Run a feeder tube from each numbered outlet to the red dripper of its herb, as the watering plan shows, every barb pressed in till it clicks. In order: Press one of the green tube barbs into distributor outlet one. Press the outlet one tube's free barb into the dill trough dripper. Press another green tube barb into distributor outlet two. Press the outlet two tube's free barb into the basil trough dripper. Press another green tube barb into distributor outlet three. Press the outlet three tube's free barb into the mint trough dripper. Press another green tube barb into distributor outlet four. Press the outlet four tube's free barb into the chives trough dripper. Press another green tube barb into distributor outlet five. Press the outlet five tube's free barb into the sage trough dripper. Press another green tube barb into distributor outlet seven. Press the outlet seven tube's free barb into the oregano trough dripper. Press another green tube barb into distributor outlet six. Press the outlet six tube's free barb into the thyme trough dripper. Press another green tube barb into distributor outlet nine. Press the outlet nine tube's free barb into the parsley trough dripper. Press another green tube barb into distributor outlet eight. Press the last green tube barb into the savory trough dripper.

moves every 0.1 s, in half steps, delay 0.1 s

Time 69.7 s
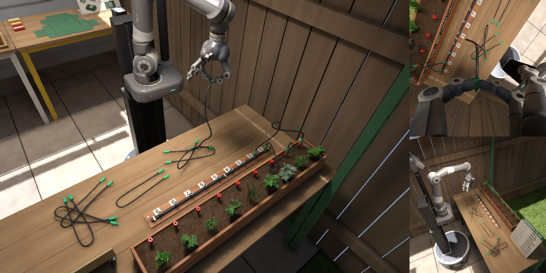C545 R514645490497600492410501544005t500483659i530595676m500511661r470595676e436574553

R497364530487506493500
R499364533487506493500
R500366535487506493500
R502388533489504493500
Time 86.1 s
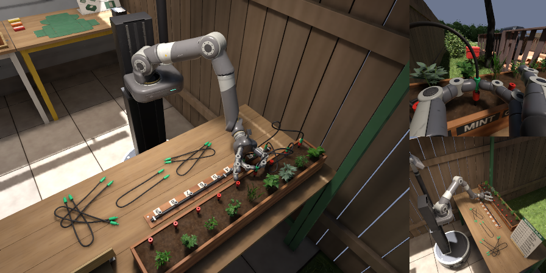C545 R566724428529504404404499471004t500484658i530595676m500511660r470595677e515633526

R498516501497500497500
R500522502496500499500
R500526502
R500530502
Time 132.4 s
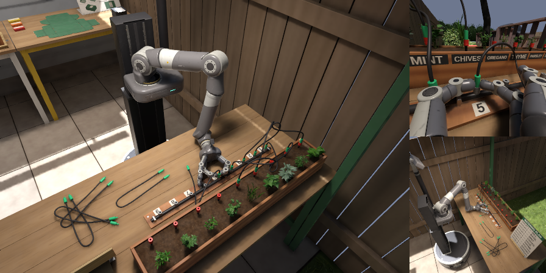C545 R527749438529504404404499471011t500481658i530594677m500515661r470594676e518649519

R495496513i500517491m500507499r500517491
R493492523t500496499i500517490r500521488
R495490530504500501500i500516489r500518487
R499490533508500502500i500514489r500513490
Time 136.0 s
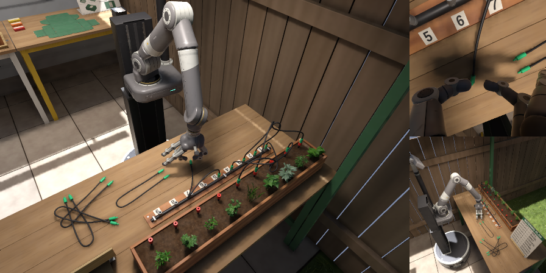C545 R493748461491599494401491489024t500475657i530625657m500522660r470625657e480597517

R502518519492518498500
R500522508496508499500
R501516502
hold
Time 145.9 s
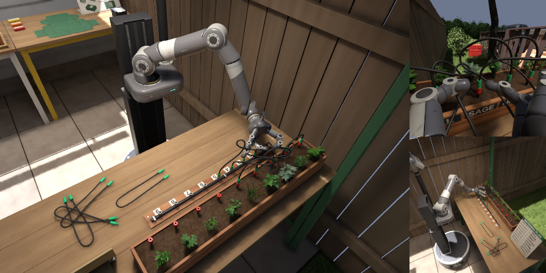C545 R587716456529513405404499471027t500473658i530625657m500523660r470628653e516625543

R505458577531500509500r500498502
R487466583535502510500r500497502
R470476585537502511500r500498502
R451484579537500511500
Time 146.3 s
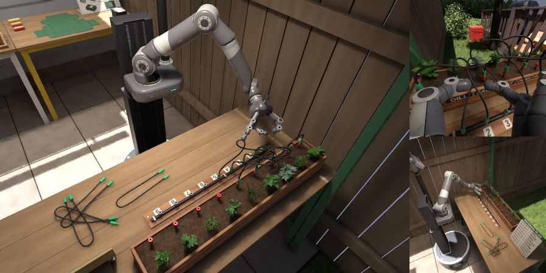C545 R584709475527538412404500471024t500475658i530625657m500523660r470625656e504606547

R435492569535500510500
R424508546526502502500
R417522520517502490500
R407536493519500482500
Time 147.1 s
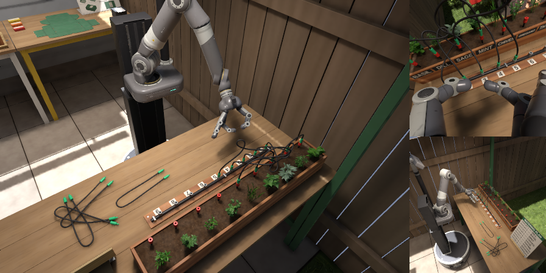C545 R546720480535568435407527476024t500475658i530625657m500522660r470625657e476587540

R412536463539510493500
R418532464536512494500
R426526466531512497500
R435524469525510498500
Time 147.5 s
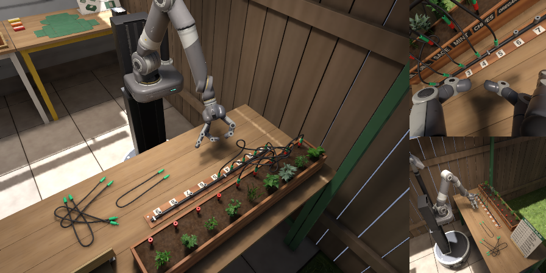C545 R527728473534581452407536493024t500475658i530625657m500522660r470625657e465584531

R439522469523510497500
R434524468525512500500
R425526462527516500500
R418528456529518501500
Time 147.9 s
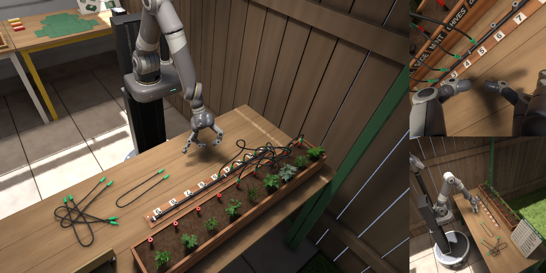C545 R512733466531588465407536510024t500475658i530625657m500522660r470625657e456585520

R407532450532520505500
R396534445537524509500
R394534442542528512500e507528454
R394532442542532514500e521538447
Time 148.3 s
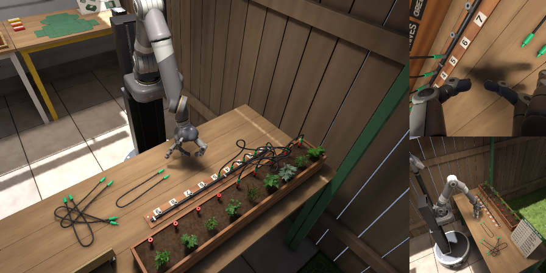C545 R490741455522597486410525536024t500475658i530625657m500522660r470625657e451589510

R396532443537538519500e537542449
R406530447529544525500e548548452
R420530455520542527500
R437530463513536526500
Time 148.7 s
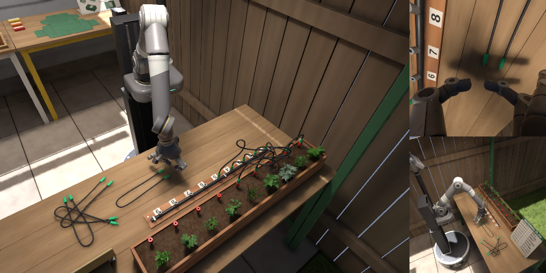C545 R468748444505600505424500565024t500475658i530625657m500522660r470625657e459599499

R460526476508524518500
R484518488504510511500
R497510495
R502502499498500501500
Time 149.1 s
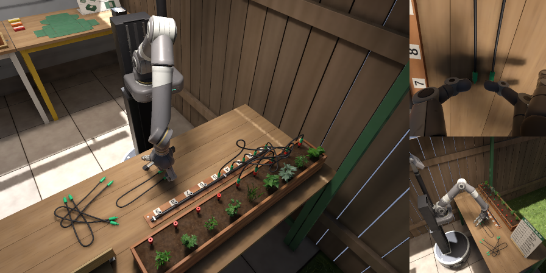C545 R462752441497599510433491573024t500475658i530625657m500522660r470625657e465605495

R500500500
hold
R500502500t500502500m500497500
R502516500t500502499i500499501m500497498r500499501
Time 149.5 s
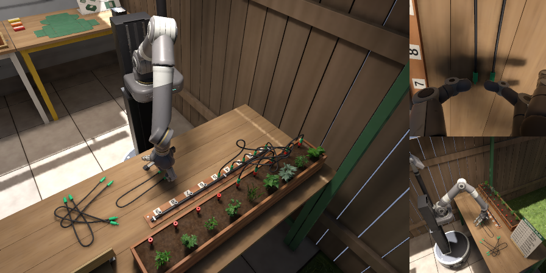C545 R462752441496600509433491573023t500476658i530625657m500522660r470625657e465605495

R504534501500498500500t500501500i500499500m500498500r500500499
R502538500t500502499i500499501m500496499r500499501
R500528500t500506497i500494505m500491496r500495504
R500518502t500504500i500501499m500496500r500501499
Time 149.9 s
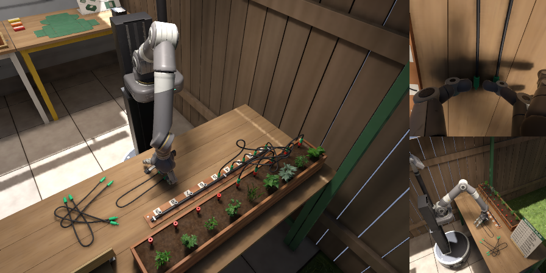C545 R462759441496600509432491573016t500478657i530623658m500517659r470624658e466610491

R502512500t500504501m500497502r500501499
Rm500499503
R500502500t500503501m500497501
Rt500504500m500495500
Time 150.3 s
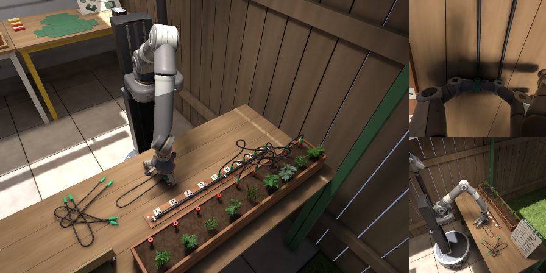C545 R463761441496600509432491573009t500482658i530624657m500514660r470625657e466611491

Rt500505500m500495500
Rt500503498i500499501m500495497r500499501
Rt500502498i500497503r500496503
R500494502i500496503r500495504
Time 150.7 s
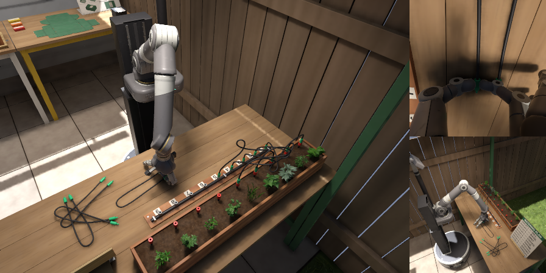C545 R463761441496600509432491573006t500483658i530624658m500512660r470624658e466611491

R500486500t500504498i500495504m500494497r500495504
R500474500i500496504r500497503
R500466500
R500476500
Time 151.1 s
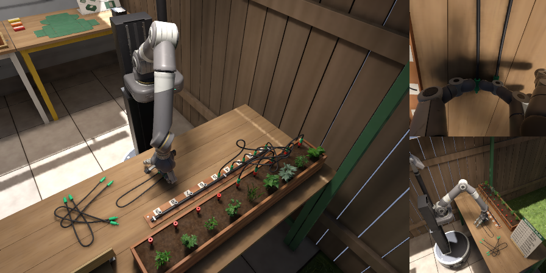C545 R463756441496600509432491573005t500484658i530620661m500512660r470619662e466607494

R500492500i500500499r500498501
hold
hold
R501484496498494500500
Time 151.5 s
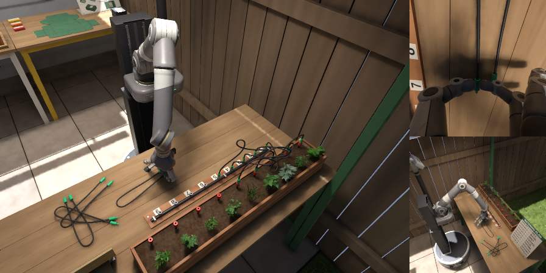C545 R463755441496600509432491573005t500484658i530615665m500512660r470617663e466607494

R504472491494486499500
R509468486484472500500
R516470483473462502500
R521474482464460504500i500505496m500493496r500499501
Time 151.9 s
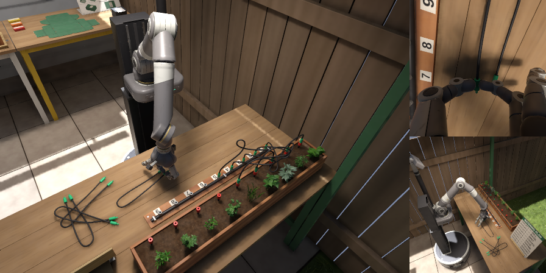C545 R465748437496600496419499558005t500484658i530614666m500512660r470617663e465600500

R521478480458460503500
R523482479456464502500t500505498i500504497m500491496r500497502
R523484479456466502500
R528486478457468500500t500506497m500490495r500497502
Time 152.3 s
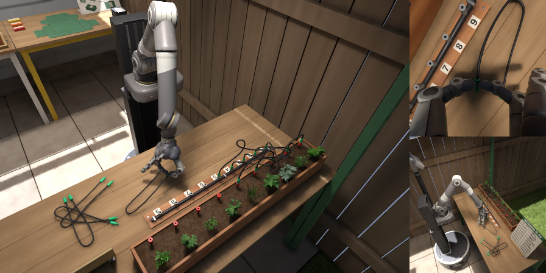C545 R470744432500593464405512530005t500484658i530617663m500512660r470614665e465595508

R528488478457470498500i500500499m500489494r500498502
R526488477457470498500e507508496
R528490478459470499500t500508496i500499501m500487493r500497502e517518488
R532494479459470499500i500494504m500487492r500497502
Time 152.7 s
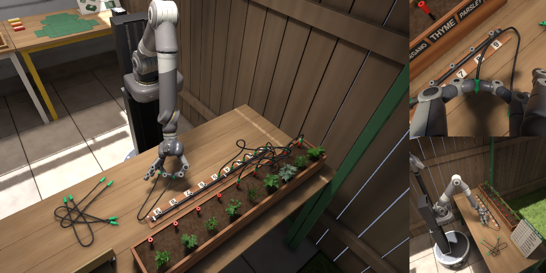C545 R476741426512578438402518503005t500484658i530617663m500512661r470612667e466596507

R532498479459472499500i500492505m500486492r500497502
R529498480459476499500t500509495i500496503m500485491
R529498480459480499500i500496502r500498501
R529502482459484499500t500510494i500497502m500484490r500498501
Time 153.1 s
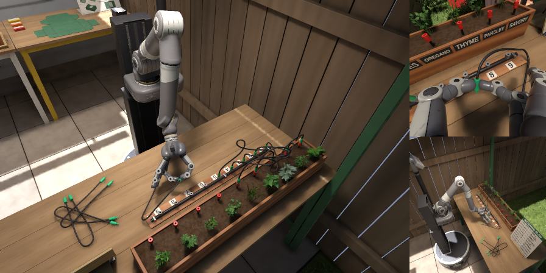C545 R484739421526556421403515479005t500484658i530611667m500512661r470609668e472605500

R529504482457490498500m500483489r500497502
R529506482455496500500t500511494i500497502m500482489
R528510484455500500500e553598459
R529512482457502498500i500497502m500481488r500497501e547602464
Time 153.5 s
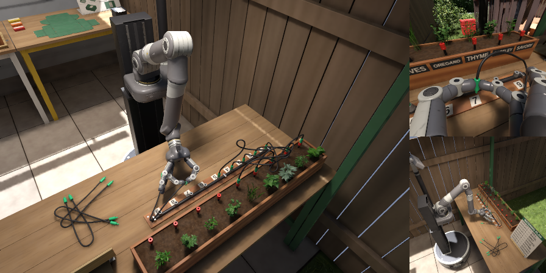C545 R490739417530529409405506471005t500484658i530607670m500512661r470607670e482622491

R527516482461502499500t500512493m500480487r500497501
R518518484473502500500i500497501r500497501
R511516488486502499500t500513492i500497501m500479486r500498501
R504510493492500498500
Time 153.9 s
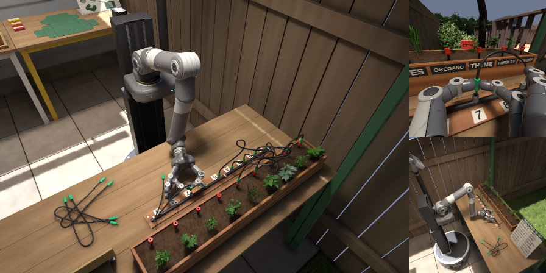C545 R495742413529510405404500471005t500484658i530603672m500512661r470603671e487637486

R501504496496500499500t500514492i500498501m500478485r500498502
hold
Rt500514491i500498502m500476484r500497502
hold
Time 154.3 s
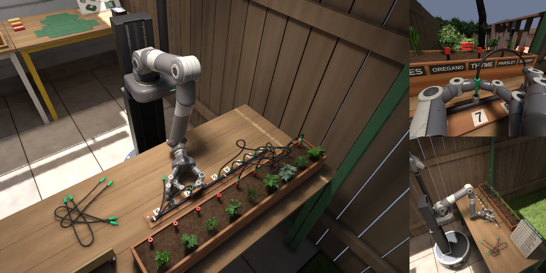C545 R495743413529509405404500471005t500484658i530601673m500512661r470602673e487639485

Rt500515490i500497502m500475482r500497501
hold
Rt500516489i500497501m500474481r500497501
hold
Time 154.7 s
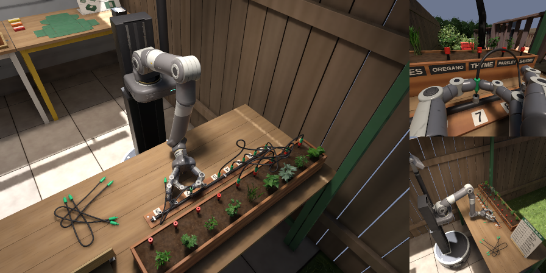C545 R495743413529509405404500471005t500484658i530598675m500512661r470598674e487639485

Rt500517489i500497501m500473480r500497501
hold
hold
hold
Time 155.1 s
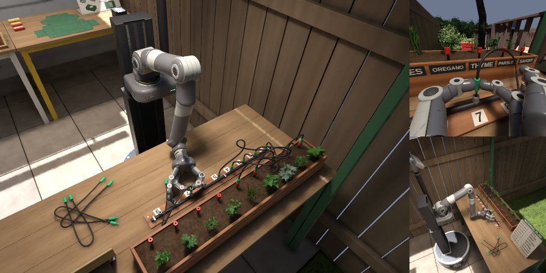C545 R495743413529509405404500471004t500484658i530596676m500512661r470595675e487639485

hold
hold
R500506500498500500500
R501512502496500499500
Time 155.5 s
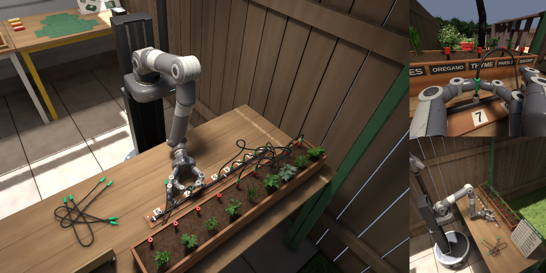C545 R495743413529508405404500471004t500484658i530596676m500512661r470595675e487640485

R502512500
R500510500
R498510501498500500500
R500512502
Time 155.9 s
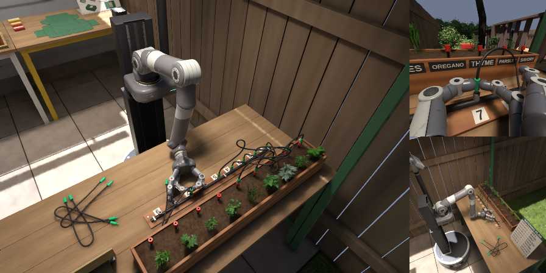C545 R495745413529506404404500471004t500484659i530596676m500512661r470595675e487643484

R500514502496500499500
R499516504496500499500
R499520504498500500500
R499524504
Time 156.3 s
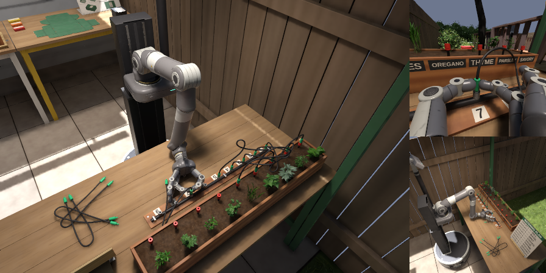C545 R495747413529503404404500471004t500484659i530596676m500512661r470595675e488647483

R499528504
R499526504
R499528504
R500524502
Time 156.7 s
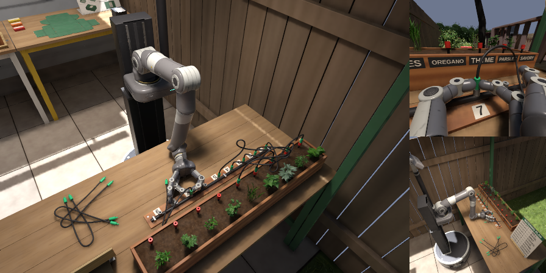C545 R495749413529503404404500471005t500484659i530596676m500512661r470595675e488649482

hold
hold
hold
R500512502
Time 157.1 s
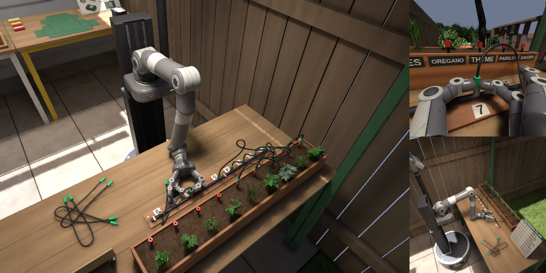C545 R495749413529503404404500471005t500484659i530596676m500512661r470595675e487649482

R500506502t500513492i500499501m500479487r500499501
R500504502t500505497i500499500m500492496r500500501
R500502502t500499500i500500499m500501500r500500499
Rt500498500i500501500m500502500r500500499
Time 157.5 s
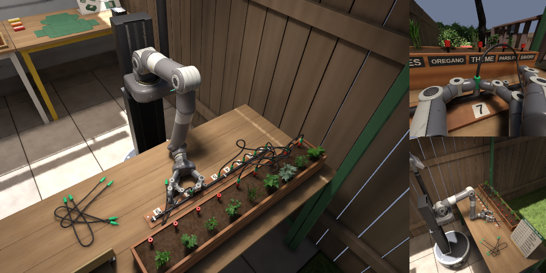C545 R495749413529504404404500471005t500484659i530595676m500512661r470595676e487648482

Rt500496500i500501500m500504500
R500502502t500495500m500505500r500501500
R499500506t500492500i500513493m500509500r500515493
R495496513i500517490r500517491
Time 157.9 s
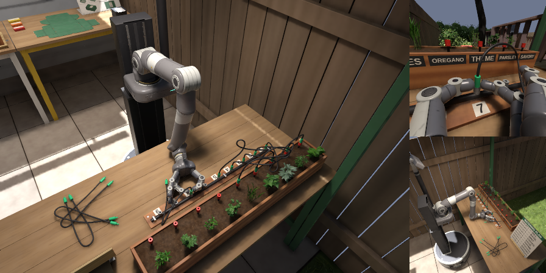C545 R495749414529504404404500471015t500479659i530598675m500517661r470598674e487649482

R493492521t500496499i500517490m500505499r500521488
R496490528504500501500i500516489r500517488
R501490533508500502500i500512491r500512491
R508488547515500506500i500509493r500506495
